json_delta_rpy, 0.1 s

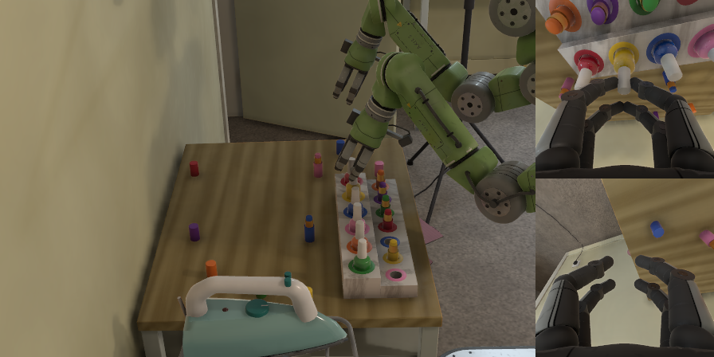R 439 -404 136, 34 -11 -94, 31 95 0, 27, tips 18 -22 147, 18 22 147, -18 21 146, -18 -22 147. L 455 -56 120, 41 -9 -91, 22 98 1, 11, tips 18 12 147, 18 -15 146, -18 -7 144, -18 4 143. Base. Camera 530 1343 946, 6 -85 -52, -100 -4 -5

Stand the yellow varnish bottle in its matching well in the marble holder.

{"left": {"position": {"x": 0.1, "y": 0.1, "z": -2.6}, "grip": 0.00}}
